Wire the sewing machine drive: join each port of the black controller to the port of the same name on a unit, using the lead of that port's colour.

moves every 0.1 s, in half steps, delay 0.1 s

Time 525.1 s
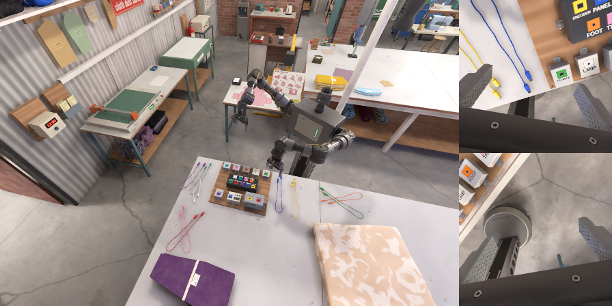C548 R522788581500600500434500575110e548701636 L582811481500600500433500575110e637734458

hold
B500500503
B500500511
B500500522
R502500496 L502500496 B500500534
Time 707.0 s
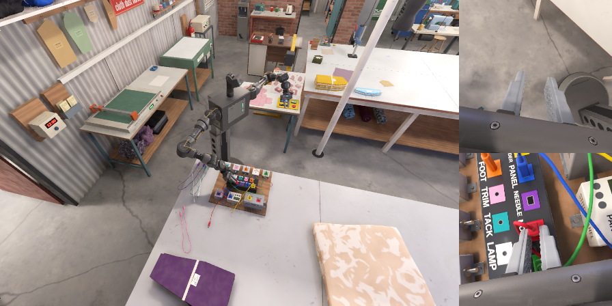C548 R510853486559580485475500403013e412775505 L642807677513585449403500475027e600767760

hold
R504490495499500502500
R505478494500500504500
R504470495
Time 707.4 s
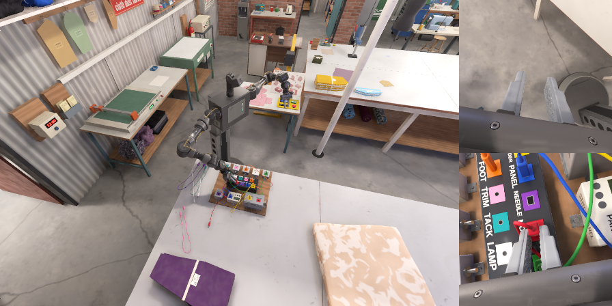C548 R510853486558580485475500403013e412775505 L642807677513585449403499475027e600767760

R504470495
hold
hold
hold
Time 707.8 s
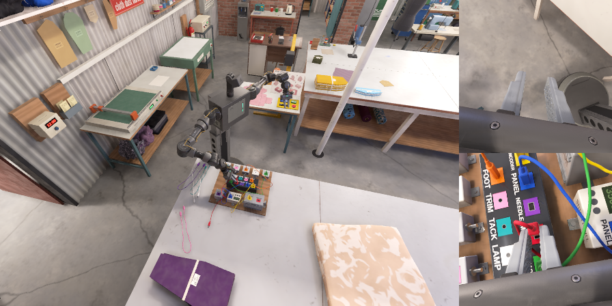C548 R511848485557581484474499403013e412773505 L642807677513585449403499475027e600767760

hold
hold
R499502502501500503500
R498506504
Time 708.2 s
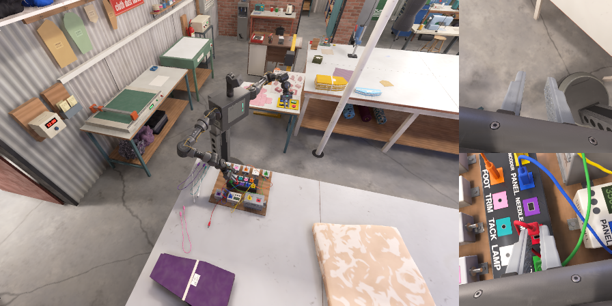C548 R511849485557581484474499403013e412773505 L642807677513585449403499475027e600767760

R500510504503500504500
R501512503503500504500
R500512500
R498512499
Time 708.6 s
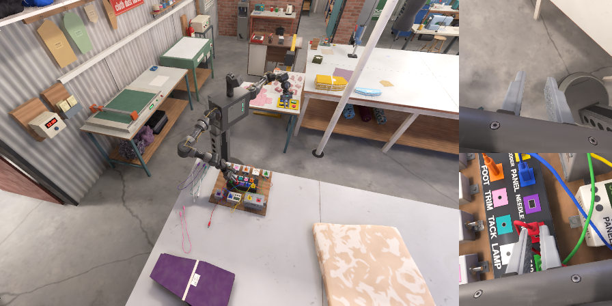C548 R511850486555582486474500403013e414774504 L642807677513585449403499475027e600767760

R498510499
R500510500
R502510501
R502512501
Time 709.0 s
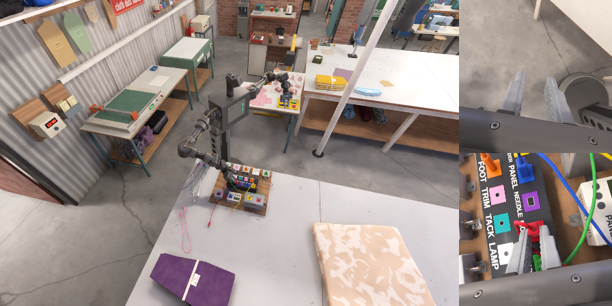C548 R510852486555582486474500403013e414774504 L642807677513585449403500475027e600767759

R502512501
R500514500
R500512500
R500512500
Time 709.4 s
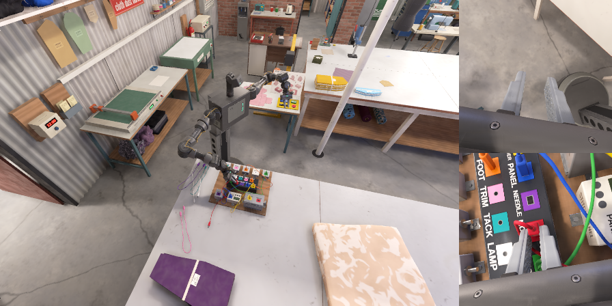C548 R510853486555582485474500403013e414775504 L642807677513585449403500475027e600767759

hold
hold
R503512499
R503516499501500503500
R503520499
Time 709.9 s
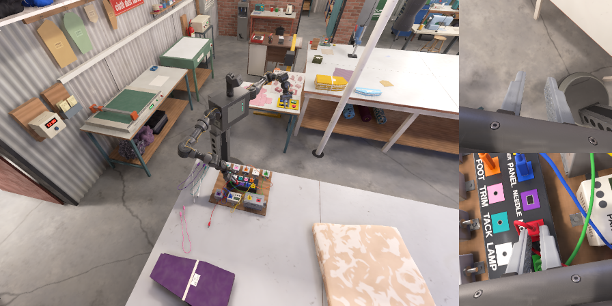C548 R510853486555582485474500403013e414775504 L642807677513585449403500475027e600767760

R503524499
R503524499
R503526499
R503530499
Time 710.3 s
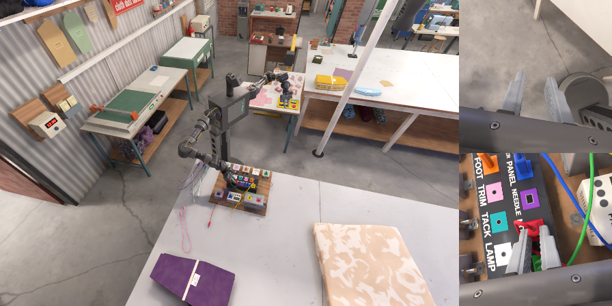C548 R510854486555582485474500403013e414775504 L642807678513585449403500475027e600767759

R503534499503500504500
R503538499
R503542499
R503546499
